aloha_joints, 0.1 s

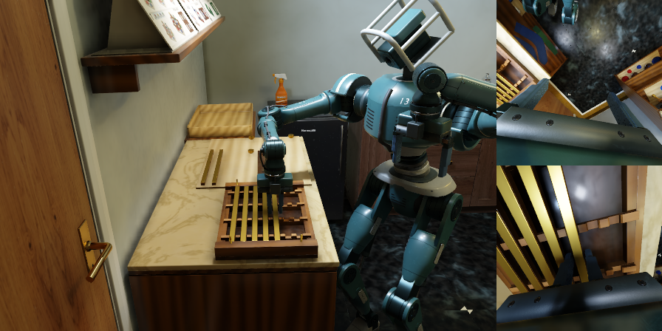R joints 78 30 -83 85 79 -90 5, 512 -132 44, 0 0 -100, -77 64 0, 23. L joints 122 57 -94 102 -68 108 -132, 410 281 300, -1 0 -100, 0 100 0, 110. Torso joints 378. Base. Camera 1290 758 708, -56 -73 -39, -78 62 -4
[2.122, 0.997, -1.644, 1.785, -1.183, 1.889, -2.304, 1.00, 1.357, 0.520, -1.450, 1.488, 1.384, -1.570, 0.080, 0.21, 0.378, 0.000, 0.000, 0.000]

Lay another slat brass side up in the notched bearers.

[2.122, 0.998, -1.643, 1.786, -1.183, 1.889, -2.304, 1.00, 1.388, 0.526, -1.429, 1.503, 1.408, -1.608, 0.085, 0.20, 0.378, 0.000, 0.000, 0.000]
